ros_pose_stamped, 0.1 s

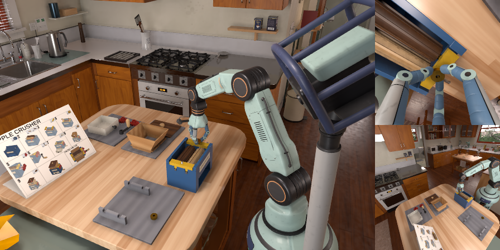R 356 -362 1070, 1 -1 -100, -17 -99 1, 21, tips 0 -18 146, 18 4 145, -14 14 146. Base. Camera 194 823 1845, 15 -85 -50, -99 -17 -1
pose: {position: {x: 0.3561, y: -0.3622, z: 1.0697}, orientation: {x: 0.996, y: -0.084, z: 0.003, w: 0.004}}
gripper: {position: 0.0209}
thumb: {thumb_x: 0.0000, thumb_y: -0.0177, thumb_z: 0.1463}
index: {index_x: 0.0176, index_y: 0.0042, index_z: 0.1455}
middle: {middle_x: -0.0141, middle_y: 0.0137, middle_z: 0.1457}
base: {forward: 0.0000, left: 0.0000, turn_left: 0.000}

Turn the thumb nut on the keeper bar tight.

pose: {position: {x: 0.3546, y: -0.3626, z: 1.0707}, orientation: {x: 0.993, y: -0.115, z: 0.003, w: 0.004}}
gripper: {position: 0.0060}
thumb: {thumb_x: 0.0010, thumb_y: 0.0072, thumb_z: 0.1323}
index: {index_x: -0.0155, index_y: 0.0002, index_z: 0.1255}
middle: {middle_x: 0.0059, middle_y: -0.0153, middle_z: 0.1257}
base: {forward: -0.0001, left: 0.0001, turn_left: 0.000}
